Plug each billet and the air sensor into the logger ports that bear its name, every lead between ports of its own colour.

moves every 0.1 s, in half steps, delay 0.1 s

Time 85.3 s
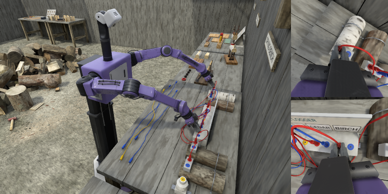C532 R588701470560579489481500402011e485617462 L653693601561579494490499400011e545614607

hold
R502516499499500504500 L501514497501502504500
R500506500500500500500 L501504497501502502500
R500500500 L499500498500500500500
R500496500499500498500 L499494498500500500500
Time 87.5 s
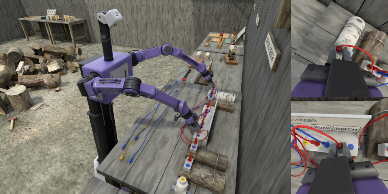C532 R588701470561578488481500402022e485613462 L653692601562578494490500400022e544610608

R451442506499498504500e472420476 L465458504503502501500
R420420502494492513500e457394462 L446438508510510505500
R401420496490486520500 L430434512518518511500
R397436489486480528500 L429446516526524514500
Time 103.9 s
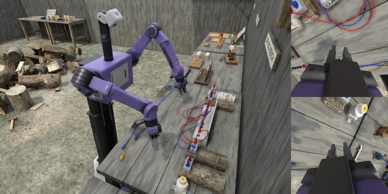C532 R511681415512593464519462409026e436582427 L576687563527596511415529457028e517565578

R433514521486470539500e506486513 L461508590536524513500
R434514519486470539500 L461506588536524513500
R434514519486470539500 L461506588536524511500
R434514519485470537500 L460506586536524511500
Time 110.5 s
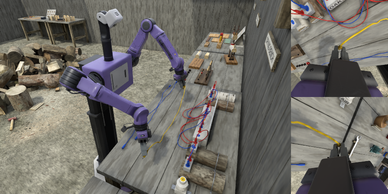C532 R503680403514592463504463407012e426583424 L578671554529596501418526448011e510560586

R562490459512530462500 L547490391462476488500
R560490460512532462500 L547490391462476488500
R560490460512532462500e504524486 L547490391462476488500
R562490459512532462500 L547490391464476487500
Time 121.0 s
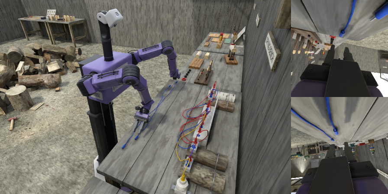C532 R485704469465561429590500456032e483600468 L582705671528562573407500536031e544601590

hold
hold
R500500500 L501500497
hold
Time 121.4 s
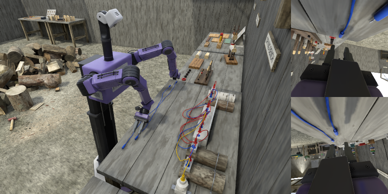C532 R485705469465562429590500456032e483600468 L582705671528562573407500536031e544601590

hold
hold
hold
R497520503500500500494 L499518496500506500494
R495538504500502500491 L497538492500512500491
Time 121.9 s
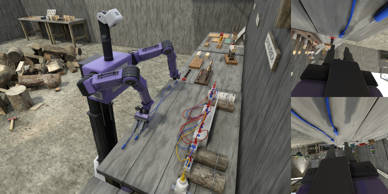C532 R485705469465562429590500456029e483600468 L582705671528562573407500536031e544601590

R495552504e513550495 L499552492500514500500
R497552503e511560483 L500556494500514500500
R499546503e508556480 L501548496
R498538501 L499536496
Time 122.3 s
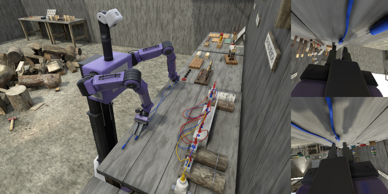C532 R485712470464561430589500455023e485609467 L582713670533562571410500543022e545605596

R497524499 L499522498
hold
hold
R500502500500500500477 L500504500500500500477
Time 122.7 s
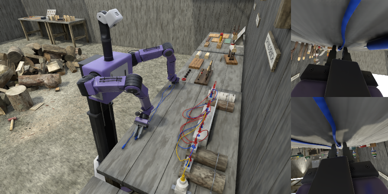C532 R484716470465561430589500455023e486612467 L582716669535561571410500544022e545607597

hold
hold
hold
hold
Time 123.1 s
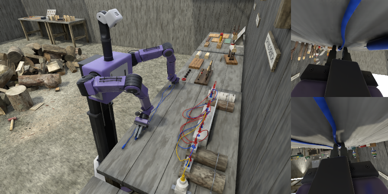C532 R484716470465561429589500455011e486612467 L582716669535561571410500544022e545607597

hold
hold
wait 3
R500468500501502497500 L501468502497498499500
R500434500502504495500 L501432502493494498500
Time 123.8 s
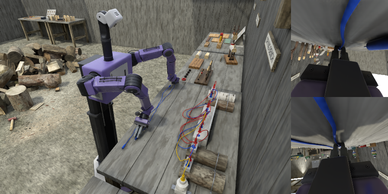C532 R484715470465561430589500455011e486611467 L582716669535561571410500544011e545607597

R502400499506508487500e465406468 L499394503485488493500
R502390499510514480500e451396458 L496380501479480488500
R508396497512518473500e442400448 L496384499471474485500
R516406497513522470500 L499396496469470483500
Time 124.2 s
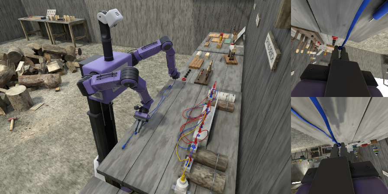C532 R485699470467568435586494450011e479595461 L582698669532567567407509536011e539590595

R526416495514522468500 L506406492467468484500
R535422496514524468500 L514412487466468482500
R545430495514524468500 L523414475466468482500
R552438492514524468500e443460458 L530418464466470480500e497544381
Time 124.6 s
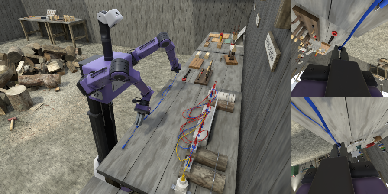C532 R490686470472579445577484438011e469583454 L583684668528575559404523516011e536587580

R561446492516522467500 L535426454464470483500e493534412
R569452491516522467500 L539436448464468483500e490518446
R573460491516522467500 L542446445464468483500
R577468490513522466500 L547454441464468483500
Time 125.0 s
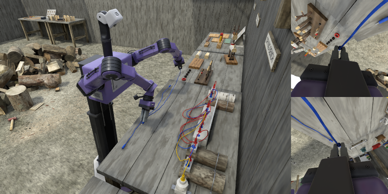C532 R502677468482588457563476426011e462580447 L590672659527584548407535491011e535591568

R581476489513522466500 L552464437464468483500
R583482490513522466500 L555470434464468483500
R585484489516522467500e492512477 L557478432464468483500
R585488489515522465500e497516478 L557484432464468483500
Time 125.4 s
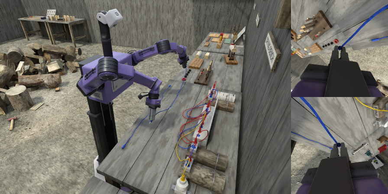C532 R513675467493593464550473418011e459580444 L598667650528589537413540470011e535593565

R585488489515524465500e498518477 L556486430464470483500
R585490489515522465500e500518483 L557488427466470482500
R586490491515522465500e504518486 L559488426466470482500
R586490491515522465500e505518490 L560490428466470482500
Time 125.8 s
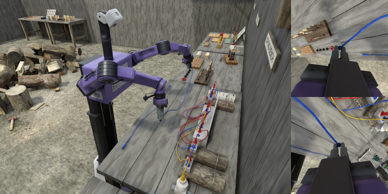C532 R527673466506596473534472410011e460583441 L607665639531591525424540448011e535594565

R586488491515522465500e506516492 L560488428464470483500
R586488491515522465500e509516495 L560488428464470483500
R586488491515522465500e511516496 L559488426464468481500
R586488491515522465500e514518497 L559488426464468483500
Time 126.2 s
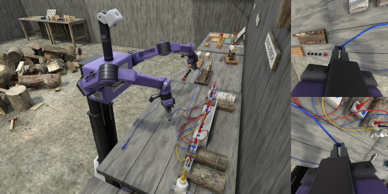C532 R541671464521596479517476405011e461585440 L617663628537592514439535429011e536595565

R588490491515522465500e517520500 L559488426464468481500
R588492491515522465500e518520502 L559488426466470482500
R588496491513522466500e521522505 L559490426466470482500
R588498491513522466500 L561494426466470482500
